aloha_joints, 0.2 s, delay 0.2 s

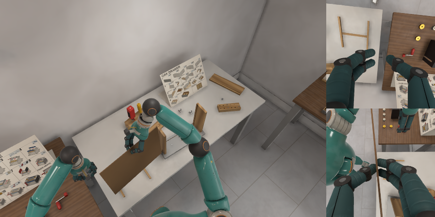R joints 138 30 -45 53 126 -108 53, 394 93 554, -26 50 -82, 89 46 0, 0, tips 0 -14 142, 12 -1 143, -12 -1 144. L joints 132 94 -73 105 121 -115 -16, 385 328 402, 0 1 -100, -45 89 1, 21, tips 0 19 145, 12 -18 147, -12 -18 147. Torso joints 431. Base. Camera -41 33 1403, 59 -12 -80, -23 -97 -2
[2.311, 1.635, -1.278, 1.825, 2.116, -2.011, -0.273, 0.16, 0.000, 0.019, 0.145, 0.012, -0.018, 0.147, -0.012, -0.018, 0.147, 2.409, 0.527, -0.788, 0.927, 2.205, -1.882, 0.918, 0.00, 0.000, -0.014, 0.142, 0.012, -0.001, 0.143, -0.012, -0.001, 0.144, 0.431, 0.000, 0.000, 0.000]

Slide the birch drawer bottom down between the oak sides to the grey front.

[2.311, 1.635, -1.278, 1.825, 2.116, -2.011, -0.273, 0.16, 0.000, 0.019, 0.146, 0.012, -0.019, 0.147, -0.012, -0.019, 0.147, 2.410, 0.527, -0.788, 0.925, 2.205, -1.883, 0.917, 0.00, 0.000, 0.018, 0.123, 0.012, -0.028, 0.123, -0.012, -0.029, 0.122, 0.431, 0.035, -0.058, 0.069]
